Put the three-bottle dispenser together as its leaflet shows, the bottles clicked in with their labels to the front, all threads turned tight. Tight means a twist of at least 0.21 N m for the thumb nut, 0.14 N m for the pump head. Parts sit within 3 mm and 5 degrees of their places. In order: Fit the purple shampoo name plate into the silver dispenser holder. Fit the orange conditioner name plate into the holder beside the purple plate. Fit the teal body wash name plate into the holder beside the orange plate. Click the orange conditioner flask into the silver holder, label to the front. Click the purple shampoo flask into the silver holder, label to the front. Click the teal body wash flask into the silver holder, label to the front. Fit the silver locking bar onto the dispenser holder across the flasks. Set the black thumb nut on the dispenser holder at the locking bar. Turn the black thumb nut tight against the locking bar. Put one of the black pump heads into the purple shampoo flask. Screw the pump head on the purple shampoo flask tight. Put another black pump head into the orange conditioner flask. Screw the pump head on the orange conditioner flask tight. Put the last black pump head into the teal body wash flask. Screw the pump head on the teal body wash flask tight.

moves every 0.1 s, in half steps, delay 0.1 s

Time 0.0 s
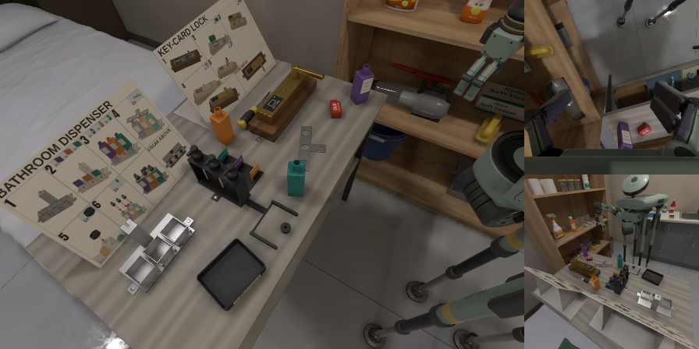C557 R623630397500600500421500438120e687599340

hold
Re502512510
Re505532525
Re504542535
Re502534528
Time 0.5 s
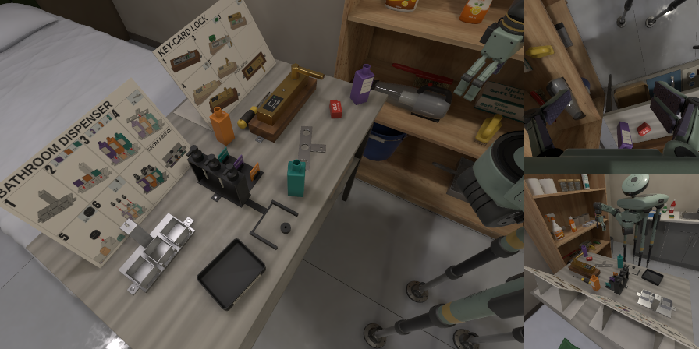C557 R623630397500600500421500438120e687602343

hold
hold
hold
B500502500
B500506500
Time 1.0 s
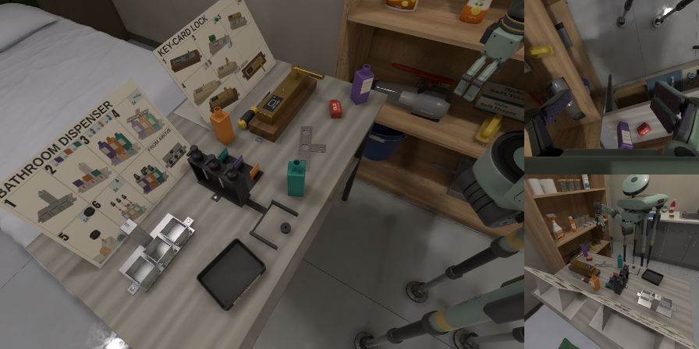C557 R623630397500600500421500438120e688607347

B500512500
B500518500
B501524500
B501529500
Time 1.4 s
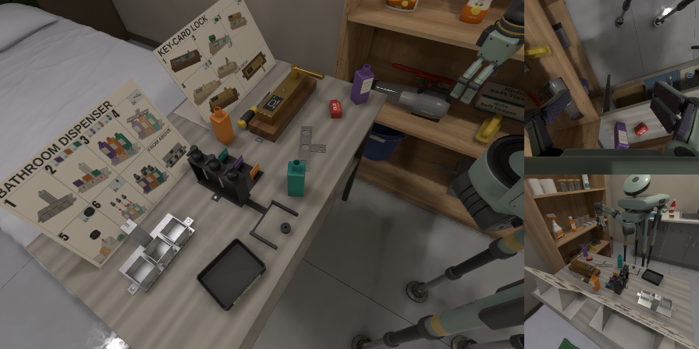C557 R620630395500600500421500438120e684607344

B501533500
B501536500
B501538500
B501540500
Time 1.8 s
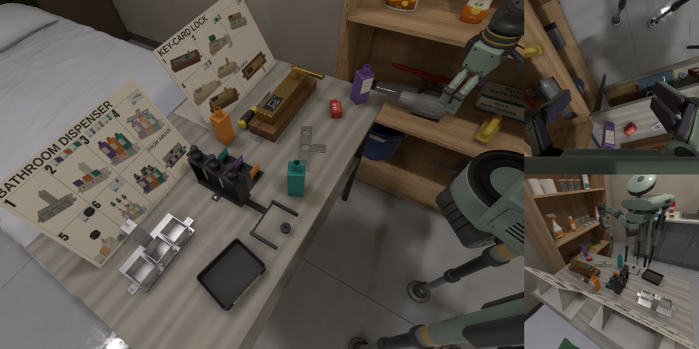C557 R608630386500600500421500438120e672607335

B501541499
B501541499
B500539500
B500537500
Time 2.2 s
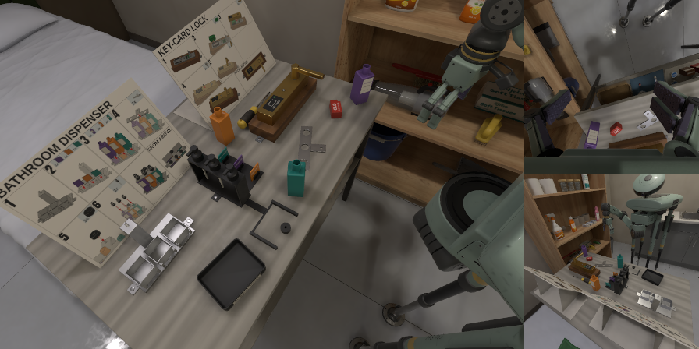C557 R594630375500600500421500439120e658607324

B501533500
B501529500
B501525500
B500520500
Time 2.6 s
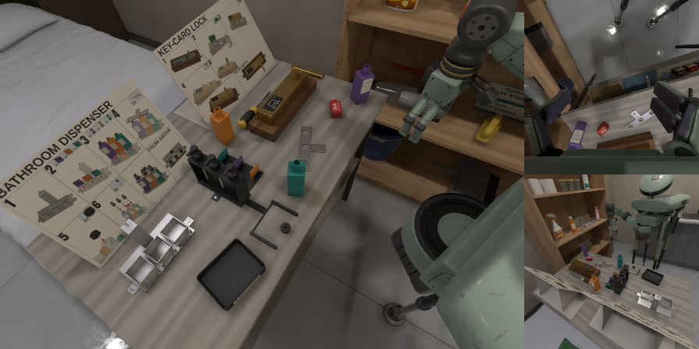C557 R582630366500600500421500438120e646607315

B500514500
B500508500
hold
hold
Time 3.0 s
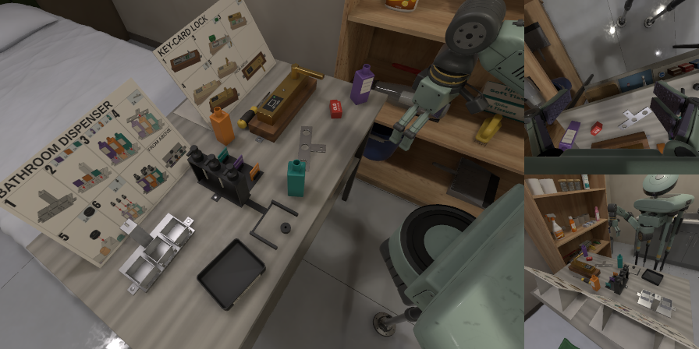C557 R577630362500600500421500438120e641607311

hold
hold
hold
R489502501500498500500e496490502
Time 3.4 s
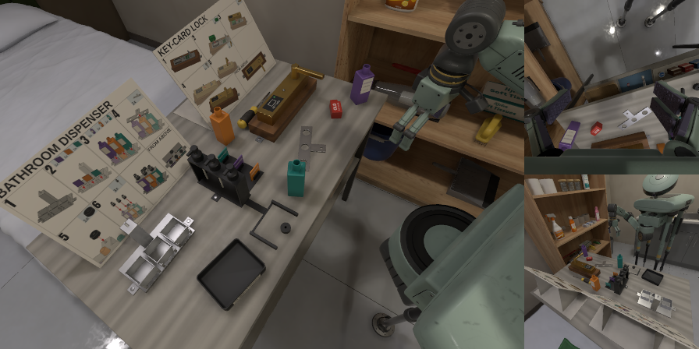C557 R577630362500600500421500438120e641607311

R476504503500494500500e492474501
R454506505500486500500e482452506
R433508508500478500500e472440518
R412510511500470500500e461452548
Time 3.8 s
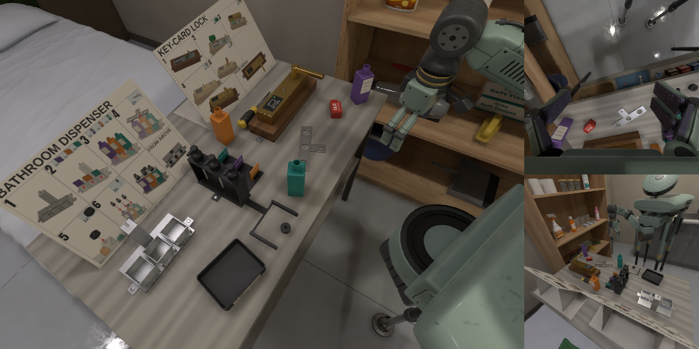C557 R569631363500600500426500433120e639601312

R397512512500460500460e454474579
R392514513502452501460e448490592
R390514514502448501460e438496597
R390514514500446503460e431502596
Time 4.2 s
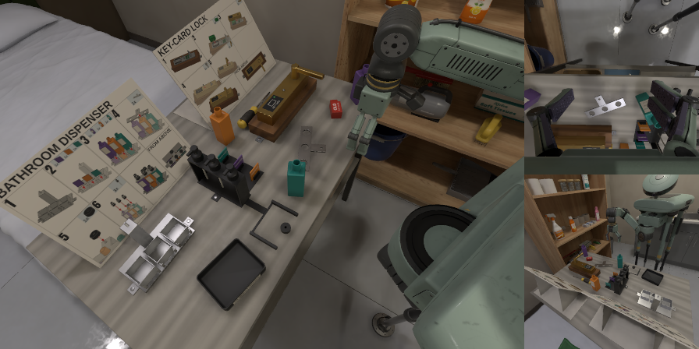C557 R547634366501600500451500413110e628593327

R388514515500440503460e422504594
R388514515502438501460e415506588
R390514514502438501460e410510581
R388516515502436501460e404514576
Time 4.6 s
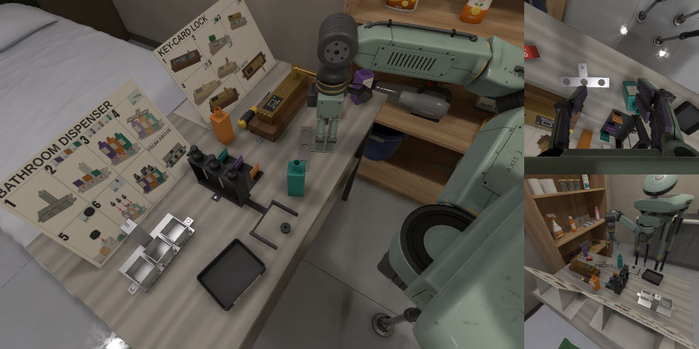C557 R522637369500600500494500400074e611593348

R389518516502436501462e400518567
R390520514502438501500e398522558
R389522513499440502500e396524551
R393526514499444502500e400524541
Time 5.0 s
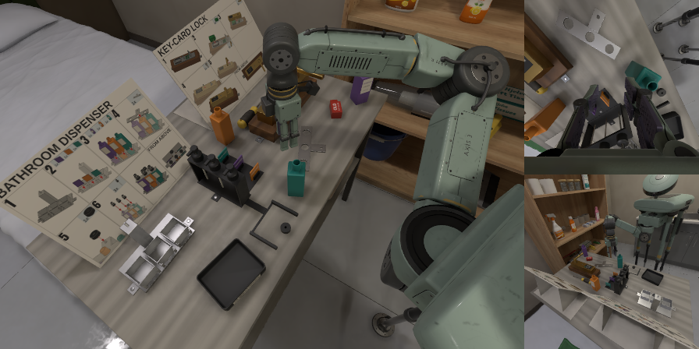C557 R498641372501600500541499409038e588597363

R390530514502444501500e398526534
R396538514502450501500e403530525
R402546513502456501500e411532518
R424552512500466503500e433536514
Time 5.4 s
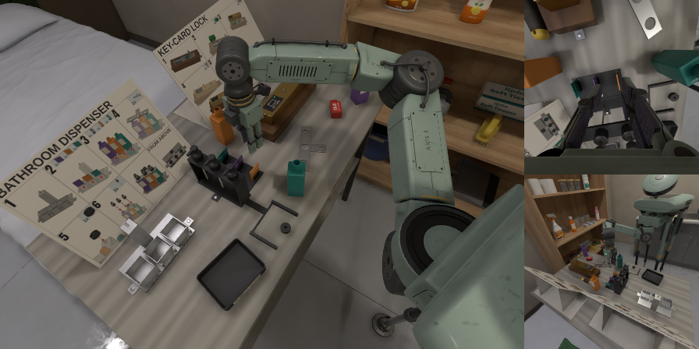C557 R474648375501600499573499432032e565602371

R445552509500476503500e455532509
R471542507502484501500
R489528504502492501500
R497514500502496501500
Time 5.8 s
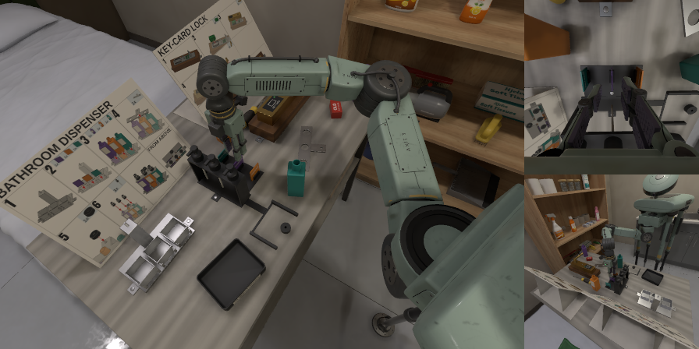C557 R464658377501600500584499446032e553609373

R500504500
hold
R502500501
hold
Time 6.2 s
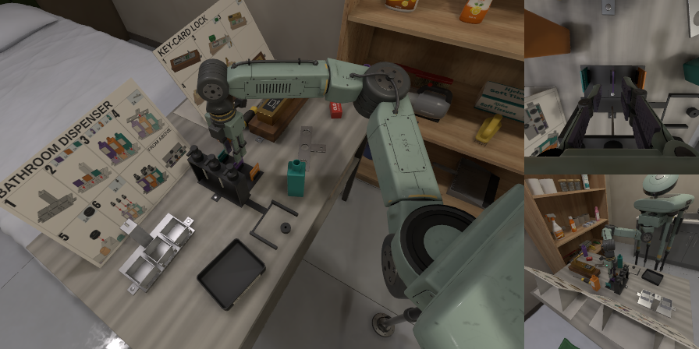C557 R464659377501600500585500447032e553610373

hold
hold
R503510500500502500500
R507520501500502500486
R504530501
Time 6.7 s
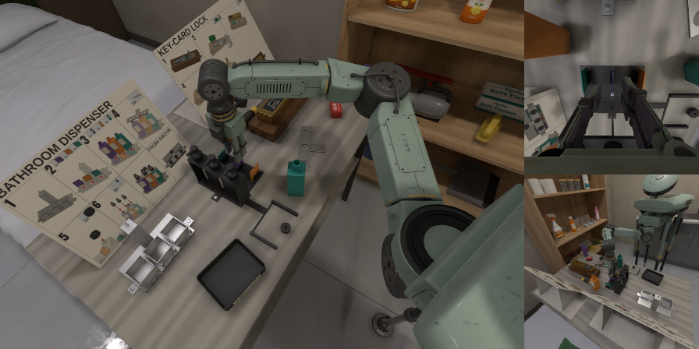C557 R464660377500600500584500446032e553610373

R503536500
R501534498
R500524500e504506501
R500512500
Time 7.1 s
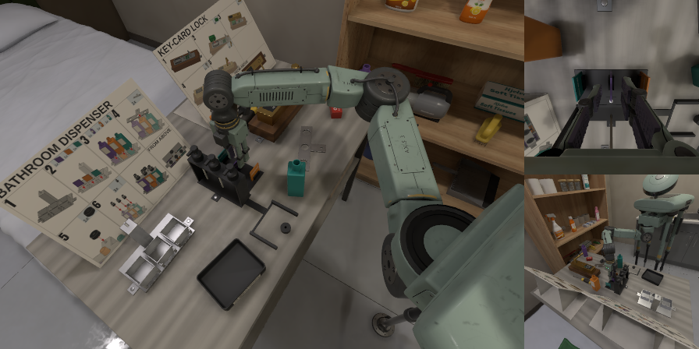C557 R465667377501600500584500446030e555614374

hold
hold
R500500500500500500482
hold
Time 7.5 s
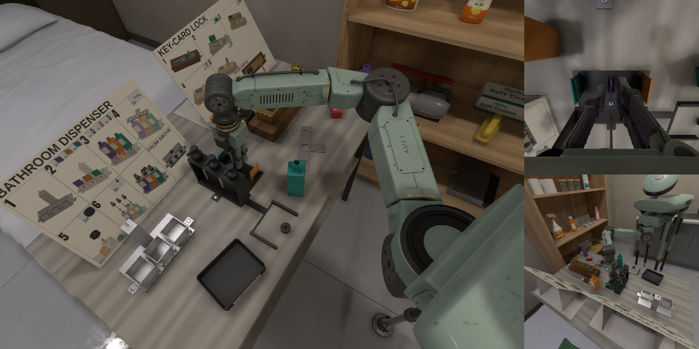C557 R465669377500600500584500446018e555614374

hold
hold
hold
hold
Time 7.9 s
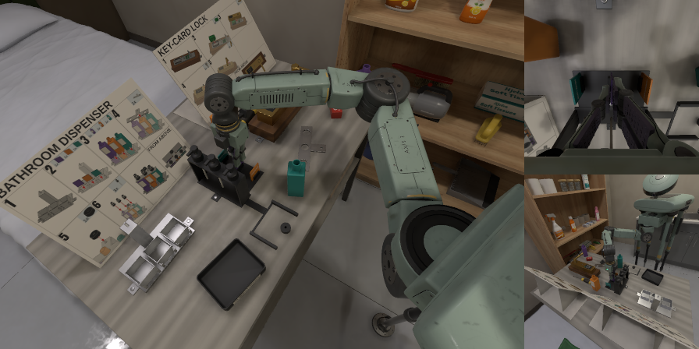C557 R465669377501600500584500446003e555614374

hold
hold
hold
hold
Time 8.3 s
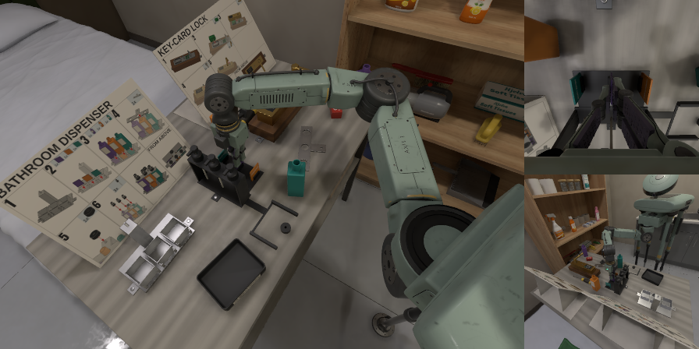C557 R465669377501600500584500446002e555614374

R500488500
R500474500
R500452500
R500434500e497466492
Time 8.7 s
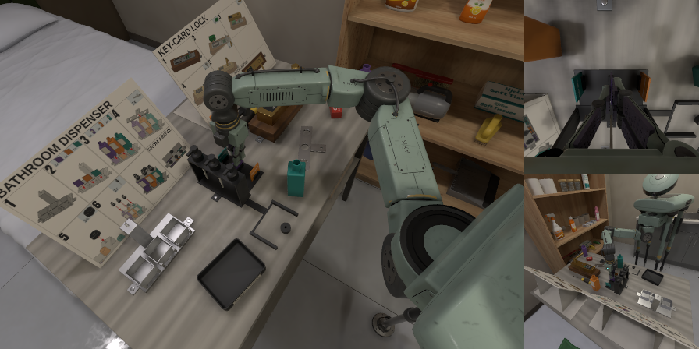C557 R465666377500600500584500446002e555613374

R498410499e492452488
R498396499501500498500e487448484
R495392493504500498500e480446480
R489392482e473444477
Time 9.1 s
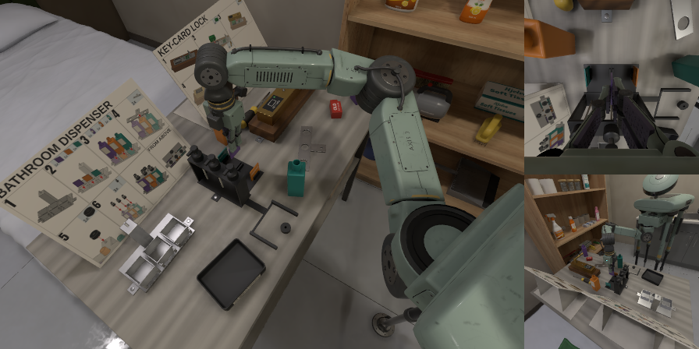C557 R465647377500600500584500446002e553604371

R476408461503500497500e461448475
R463422439e450454473
R453450420503500497500e444464473
R446474409e440474475
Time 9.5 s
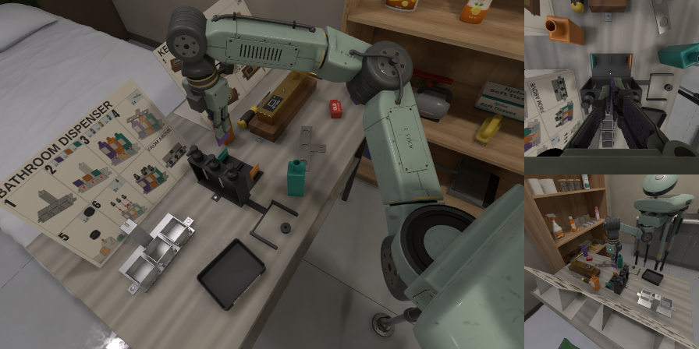C557 R460627369502600503584500446002e545593366

R443498407504500498500e437484475
R443512407e437492475
R443522404501500498500e434498475
R444528405501500498500e431500473
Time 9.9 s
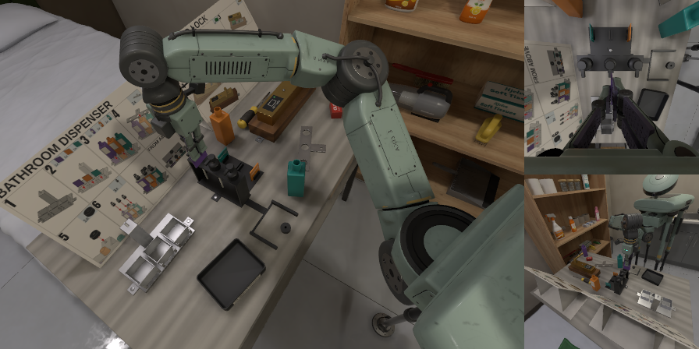C557 R448625348504600505584500446002e531588360

R445532411503500500500e434504470
R445534411503500500500e432508466
R446538409e430510462
R448540411503500500500e430514459
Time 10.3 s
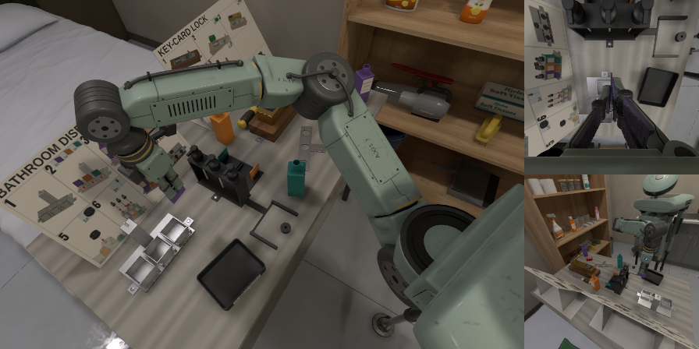C557 R435631328505600507584500446002e515589353

R446542412e430516453
R445544411501498498500e429518447
R450546417e434524448
R453550420502500501500e439526448
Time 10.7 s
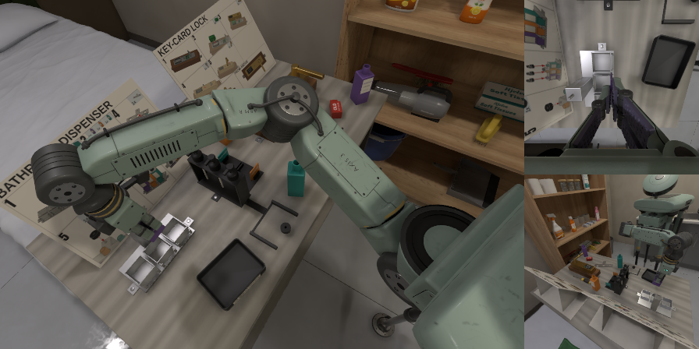C557 R423641308507599509584499446002e499592342

R462552433502500501500e451530458
R471550451e463526469
R484538473
R492526488
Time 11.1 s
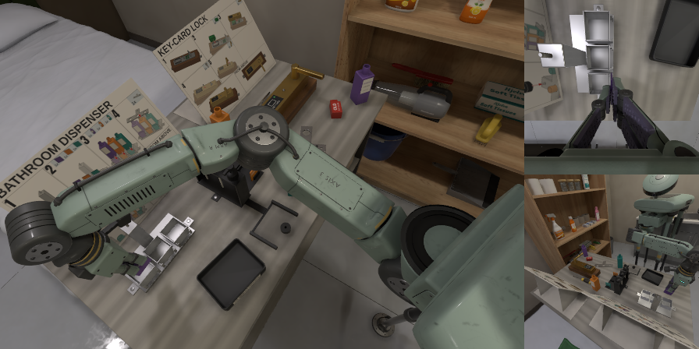C557 R414652293507599510584500446002e488598333

R498512496
hold
R500500500
hold
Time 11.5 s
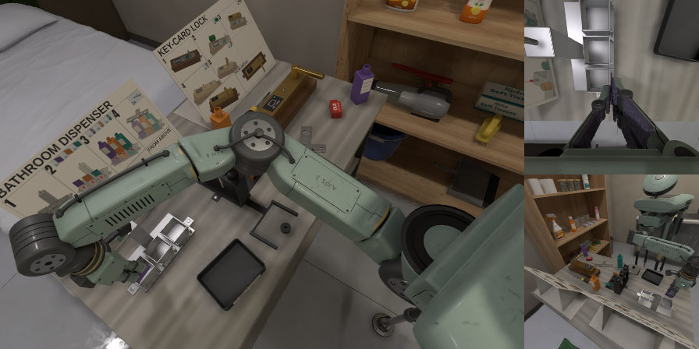C557 R413655292506599510584500446002e487600332

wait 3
R502516501501500498500
R503532500503502497500
R500530500
R496520502501500498500
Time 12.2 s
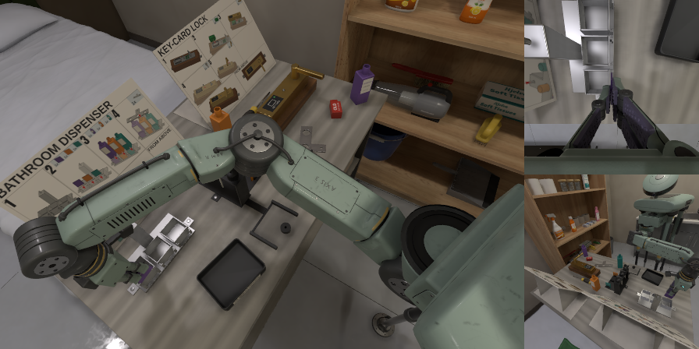C557 R414659292508599511584499446002e486602332

R496510502
R499508502
R498506499
R498506496499500502500
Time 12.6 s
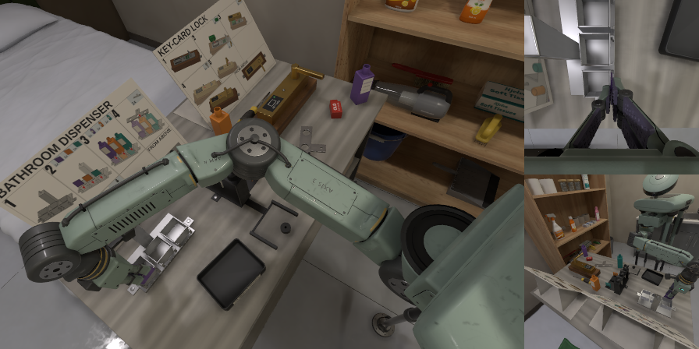C557 R413662292508599511584499446002e485604332

R500506500495500503500e507500511
R502506504490500505500e517498523
R503510505488500508500
R505514504489500507500
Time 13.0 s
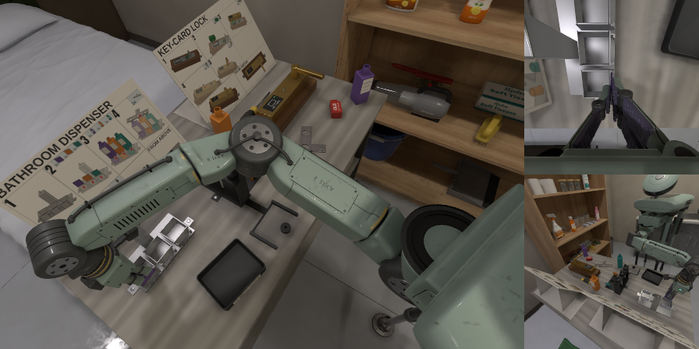C557 R413663292506600508584499446002e487604334

R505516504492500503500
R502516504495500503500
R502512501
R500510500
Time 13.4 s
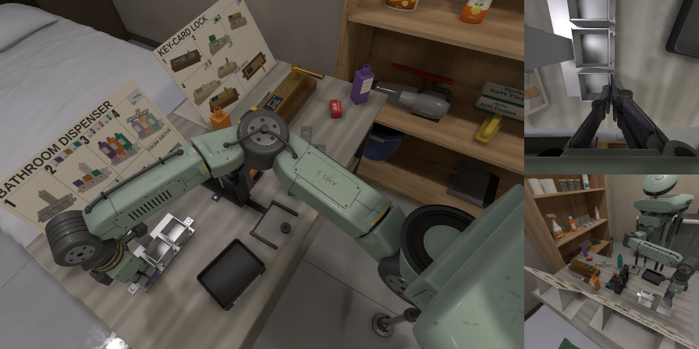C557 R414667293502600501584499446002e490606339

hold
hold
R500504500500500500510
hold
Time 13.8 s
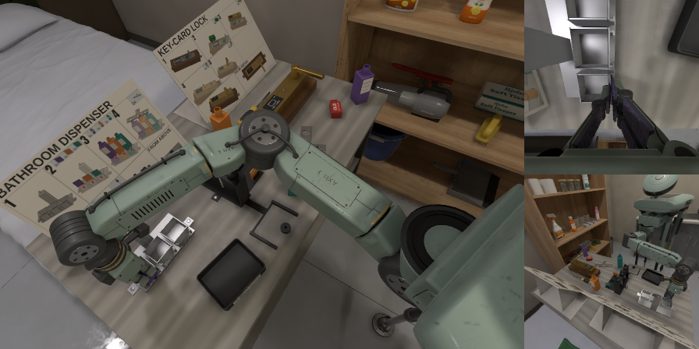C557 R414667293502600501584499446002e490607340

hold
hold
hold
hold
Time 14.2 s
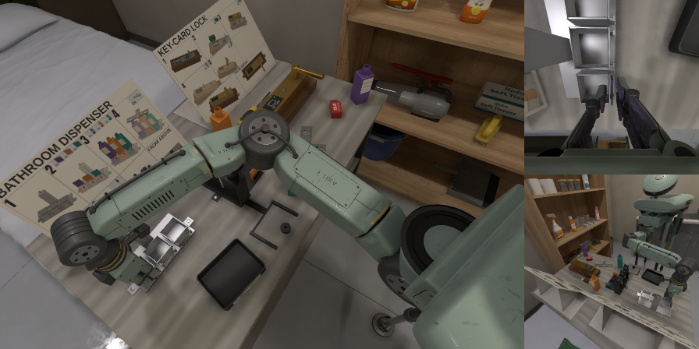C557 R414668293501600501584499446016e490607340

R500490500
R502476501
R506456508
R516442521e522468511
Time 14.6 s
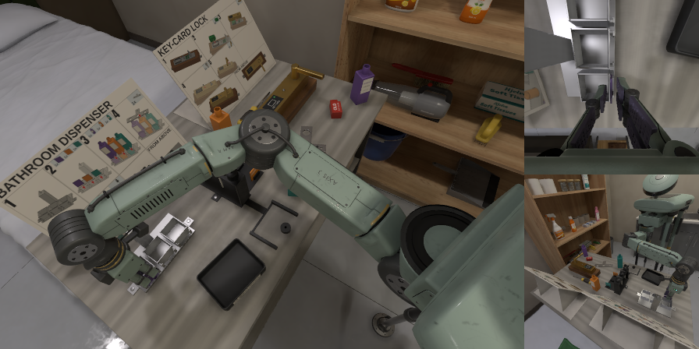C557 R414666293502600501584499446016e490606340

R536438544e543460529
R552440563500500500516e559466545
R561446576e571472553
R563452577e573476550
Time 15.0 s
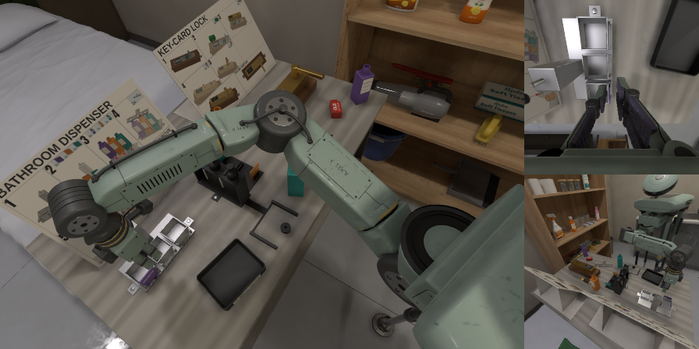C557 R421652302501600501584500446017e499599346

R566456580e578480548
R567458581e580482545
R567462581e581486540
R567464581498500499500e581490535
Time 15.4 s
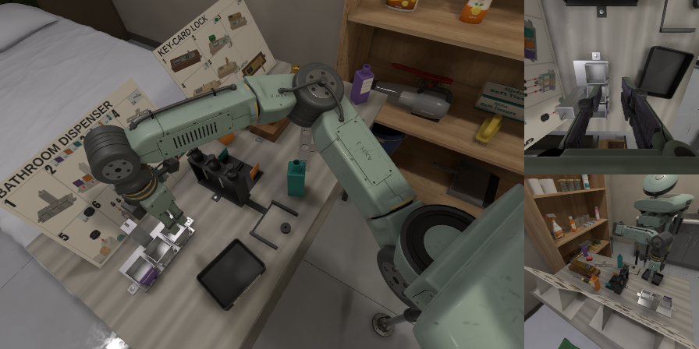C557 R436642319500600501584500446032e516594357

R567466581e582494530
R567468581e579496525
R569474585e580500523
R569482583e580506521
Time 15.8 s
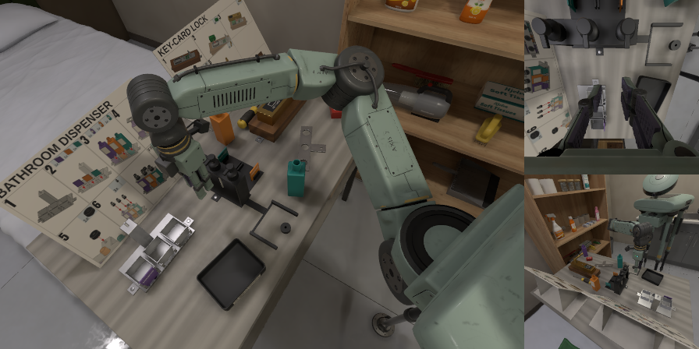C557 R451635337500600500584500446032e535593364

R568492584e578514519
R571504587e578518517
R564526579500500500500e574526515
R558550571e568536516
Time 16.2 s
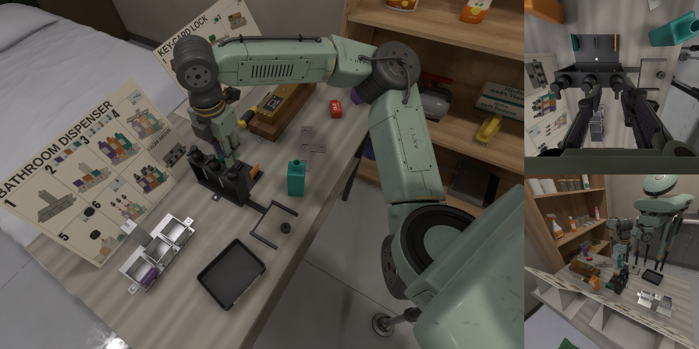C557 R467633356500600500584500446032e553595368

R545576555e555546516
R527590533e538548514
R513590516e521544513
R506574505e511536509
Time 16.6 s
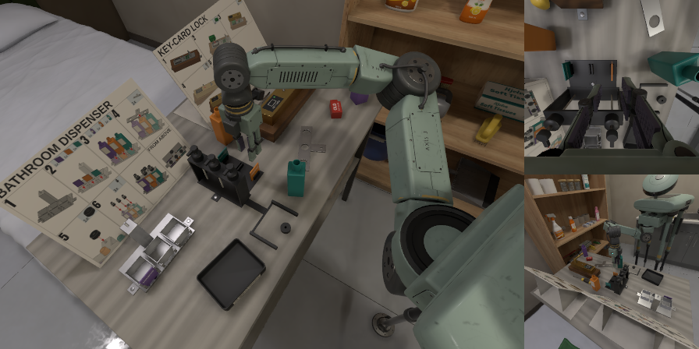C557 R477648368500600500584500446032e565605372

R502552501e506524505
R500530500
R500514500
hold
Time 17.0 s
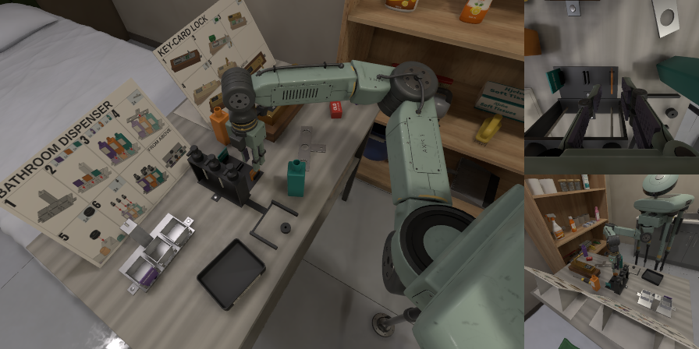C557 R477660369500600500584500446032e566611373

hold
hold
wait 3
R500508500500500500486
R500516500
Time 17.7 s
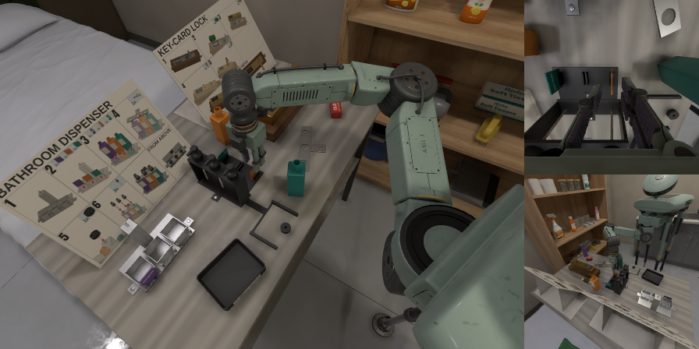C557 R477661369500600500584500446032e567611373

R498526499
R498530499
R500526500
R503520500
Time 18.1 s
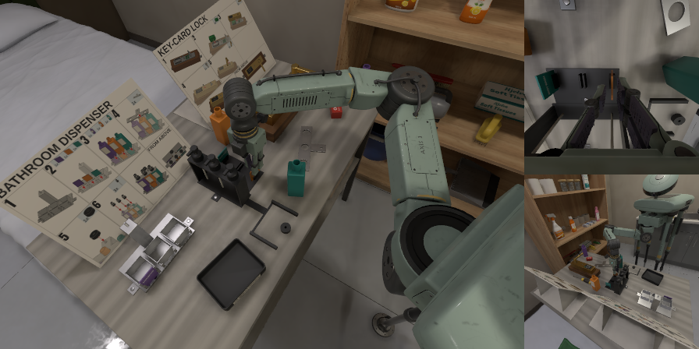C557 R477667368500600500584500446018e567614374

R500510500
hold
R500500500
R500500500500500500482
R500500500
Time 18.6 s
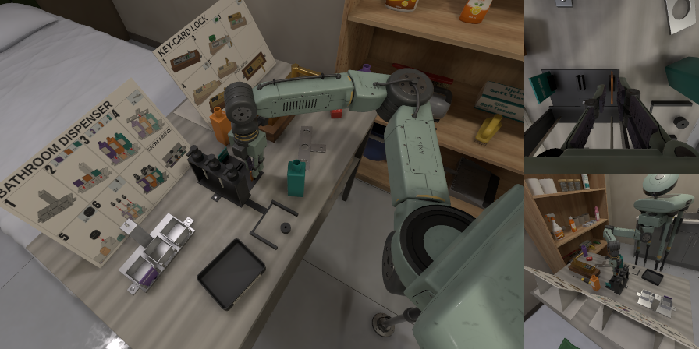C557 R477669368500600500584500446018e567615374

hold
hold
hold
hold
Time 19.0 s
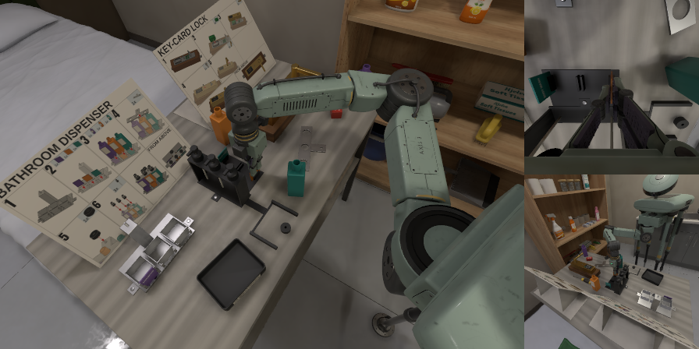C557 R477669368500600500584500446003e567615374

hold
hold
hold
hold
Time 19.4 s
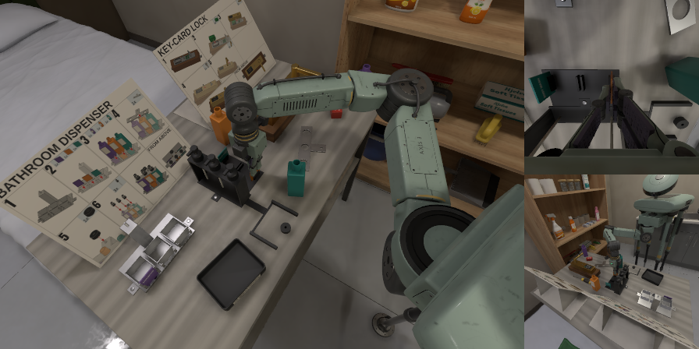C557 R477669368500600500584500446002e567615374

hold
hold
R500490500
R500476500e503482497
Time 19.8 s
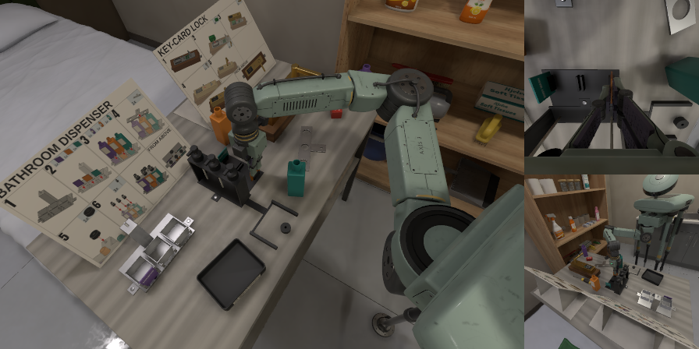C557 R477669368500600500584500446002e567615374

R500452500e500470494
R500432500e497462492
R500412500
R500398500501500498500
